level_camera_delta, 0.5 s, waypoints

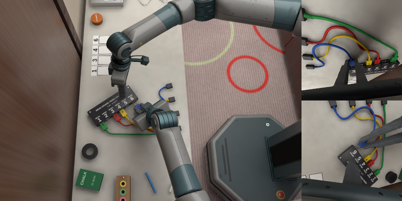R -105 1032 423, -4 96 -26, -15 -26 -95, 0. L -36 1048 367, -33 82 47, -81 0 -59, 19. Camera 1073, 1 93 36, 100 -1 0

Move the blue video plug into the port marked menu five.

R500525497500500500500 L492503496500500500481
